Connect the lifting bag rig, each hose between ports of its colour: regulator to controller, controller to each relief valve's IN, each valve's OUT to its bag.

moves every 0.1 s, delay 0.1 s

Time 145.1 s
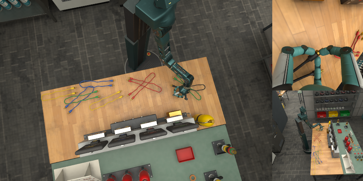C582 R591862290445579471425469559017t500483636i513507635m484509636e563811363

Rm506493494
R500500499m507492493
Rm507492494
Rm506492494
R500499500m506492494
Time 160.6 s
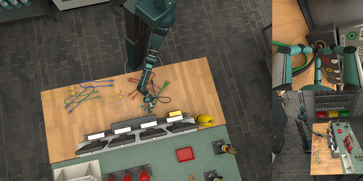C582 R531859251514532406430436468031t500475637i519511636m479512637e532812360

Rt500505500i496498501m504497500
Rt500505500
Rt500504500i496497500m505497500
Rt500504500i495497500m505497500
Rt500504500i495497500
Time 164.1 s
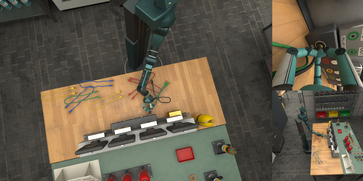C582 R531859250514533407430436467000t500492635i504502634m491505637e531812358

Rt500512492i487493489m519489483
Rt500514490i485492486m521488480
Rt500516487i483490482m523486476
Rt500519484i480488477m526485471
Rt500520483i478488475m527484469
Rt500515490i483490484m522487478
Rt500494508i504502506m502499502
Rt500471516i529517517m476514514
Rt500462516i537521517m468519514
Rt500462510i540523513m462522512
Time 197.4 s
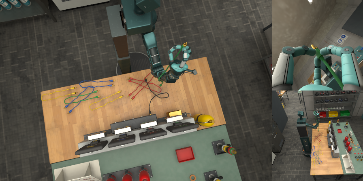C582 R557678330504429571493570571016t500485634i515508635m485509635e543790329

R496499508500478498500i491497495m509497495
R495499507500478498500i491497495m509497495
R495500506500478498500i491497495m509497495
R496500504500478497500i491497495m509497495
R496500503500479497500i491497495m509497495
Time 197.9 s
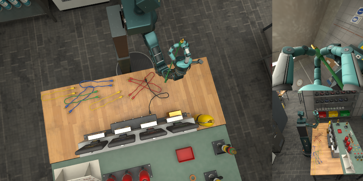C582 R554678333473430566467571562016t500485634i515508635m485509635e550790332

R497500501500479498500i491497495m509497495
R497501500500479498500i491497494m509497494
R498501499499478497500i491497494m509497494
R499501498499478497500i491497494m509497494
R500501497500479498500i491497495m509497495
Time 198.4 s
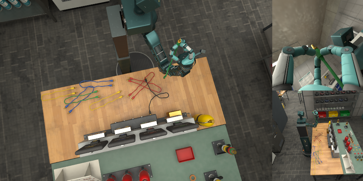C582 R551678333445432549449573544016t500485634i515508635m485509635e558790336

R500502496500479498500i491497495m509497495
R501502495500478497500i491497495m509497495
R503502494499478497500i491497495m509497495
R505502494499479497500i491497494m509497494
R506502493500479497500i491497494m509497494
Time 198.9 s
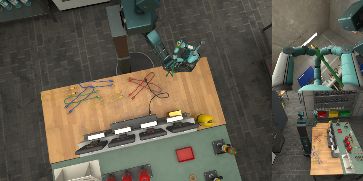C582 R551680330427435522439576520016t500485634i515508635m485509635e564790341

R507502493500478497500i491497494m509497494
R508503493499478497500i491497495m509497495
R510503493499479497500i491497495m509497495
R511503492500479497500i491497494m509497494
R510502493500483497500i491497494m509497494
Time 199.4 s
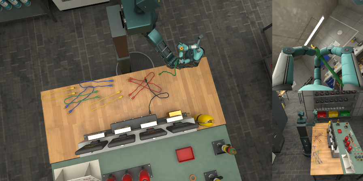C582 R555681325421440491440580494016t500485634i515508635m485509635e570790347

R507501496500488498500i491497494m509497494
R504500498500494499500i491497494m509497494
Ri491497494m509497494
Ri491497494m509497494
R499500500500500500500i491497494m509497494
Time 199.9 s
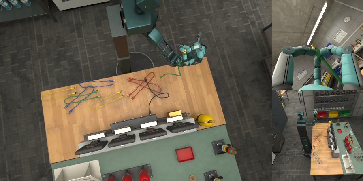C582 R559682322422442476445582483016t500485634i515508635m485509635e573790350

Ri491497494m509497494
Ri491497494m509497494
Ri491497494m509497494
Ri491497494m509497494
Ri491497494m509497494
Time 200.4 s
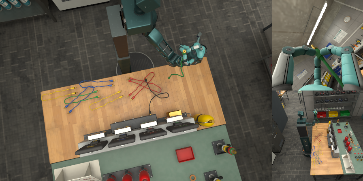C582 R559682322422442476445582483016t500485634i515508635m485509635e573790350

Ri491497494m509497494
Ri491497494m509497494
Ri491497494m509497494
Ri491497494m509497494
Ri491497494m509497494
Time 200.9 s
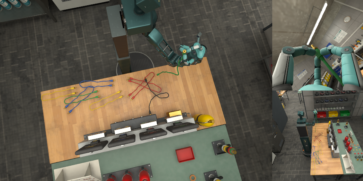C582 R559682322422442476445582483016t500485634i515508635m485509635e573790350

Ri491497494m509497494
Ri491497494m509497494
Ri491497494m509497494
Ri491497494m509497494
Ri491497494m509497494
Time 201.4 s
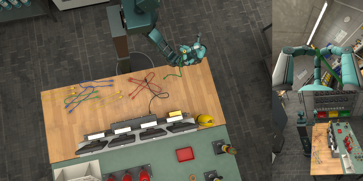C582 R559682322422442476445582483016t500485634i515508635m485509635e573790350

Ri491497494m509497494
Ri491497494m509497494
Ri491497494m509497494
Ri491497494m509497494
Ri491497494m509497494
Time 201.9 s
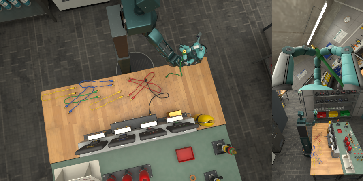C582 R559682322422442476445582483016t500485634i515508635m485509635e573790350

Ri491497494m509497494
Ri491497494m509497494
Ri491497494m509497494
Ri491497494m509497494
Ri491497494m509497494
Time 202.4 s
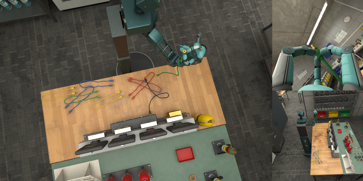C582 R559682322422442476445582483016t500485634i515508635m485509635e573790350

Ri491497494m509497494
Ri491497494m509497494
Ri491497494m509497494
Ri491497494m509497494
Ri491497494m509497494
